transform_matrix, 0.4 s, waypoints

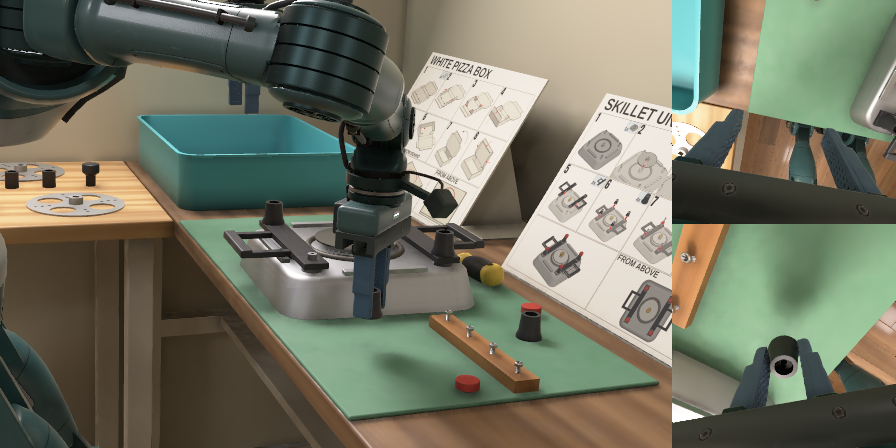R 402 -233 861, 0 1 -100, -72 -70 -1, 29. L 401 296 1011, 1 0 -100, 0 -100 0, 80. Base. Camera -54 -1245 1241, 36 90 -25, 93 -36 6
right matrix: 0.699 -0.716 0.004 0.402 -0.716 -0.699 0.006 -0.233 -0.002 -0.007 -1.000 0.861; gripper: 0.029
left matrix: 1.000 0.000 0.008 0.401 0.000 -1.000 -0.005 0.296 0.008 0.005 -1.000 1.011; gripper: 0.080
base: 0.000 0.000 0.000

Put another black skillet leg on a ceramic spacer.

right matrix: 0.874 -0.486 -0.003 0.383 -0.486 -0.874 0.004 -0.090 -0.004 -0.002 -1.000 0.941; gripper: 0.000
